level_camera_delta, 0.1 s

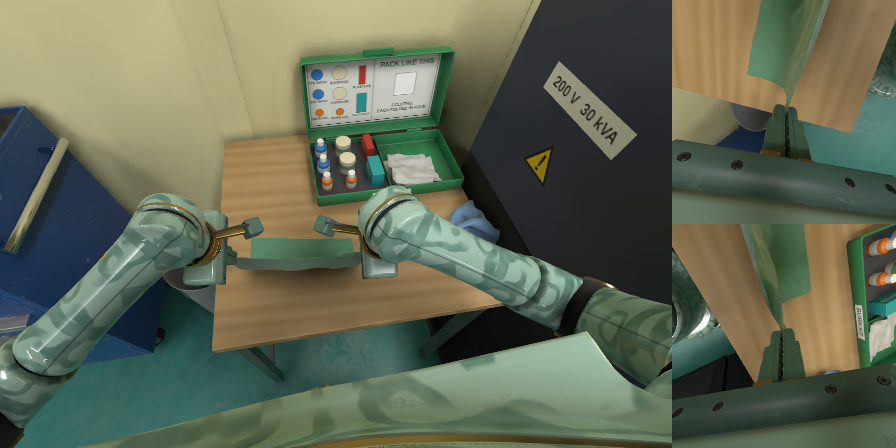R 56 499 274, -8 94 34, -5 -35 94, 2. L -198 508 264, 3 95 32, 6 32 -95, 2. Base. Head -11 56. Camera 687, 0 83 56, 100 0 0

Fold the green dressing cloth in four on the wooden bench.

R501512483498500500502 L501513482500500500503 B500500500 E500500
